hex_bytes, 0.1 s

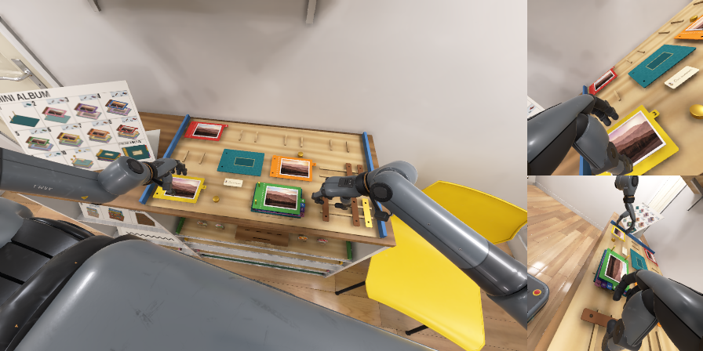R 208 583 282, 0 100 1, -92 0 40, 20, tips 17 20 108, 26 68 109, 6 44 74, -13 40 66. L -302 584 366, 0 100 0, -13 0 -99, 67, tips 17 -5 124, 27 -89 125, 6 -88 125, -16 -88 121. Base. Head 19 56. Camera 645, 0 83 56, 100 0 0

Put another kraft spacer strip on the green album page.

8027FF83C8067FA7D2D0F8018158027FE7EC7F68008008008008008008008008008008008004C4800800800800800800800800800800800800800800800800800
